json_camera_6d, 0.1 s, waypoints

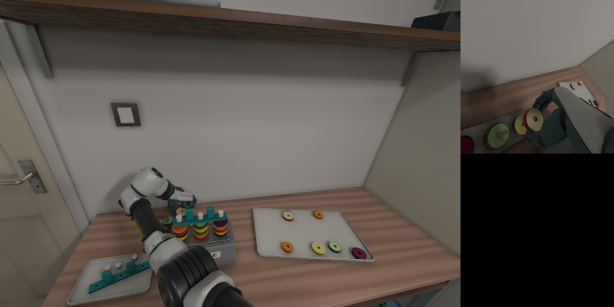R -189 225 713, -4 90 44, 74 -27 62, 41, tips 16 18 124, 24 74 125, 6 74 125, -11 42 56, -22 42 51. Base. Camera 622, 4 -89 -44
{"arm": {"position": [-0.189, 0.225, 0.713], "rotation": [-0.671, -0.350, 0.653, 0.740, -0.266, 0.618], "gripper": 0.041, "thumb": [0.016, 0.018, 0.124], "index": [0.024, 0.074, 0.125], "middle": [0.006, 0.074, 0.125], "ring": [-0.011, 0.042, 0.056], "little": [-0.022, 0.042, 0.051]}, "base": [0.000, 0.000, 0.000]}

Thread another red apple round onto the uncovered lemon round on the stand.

{"arm": {"position": [-0.189, 0.228, 0.715], "rotation": [-0.672, -0.350, 0.653, 0.740, -0.266, 0.618], "gripper": 0.026, "thumb": [0.017, 0.035, 0.121], "index": [0.023, 0.066, 0.124], "middle": [0.006, 0.065, 0.123], "ring": [-0.010, 0.042, 0.056], "little": [-0.021, 0.041, 0.051]}, "base": [0.000, -0.001, -0.001]}
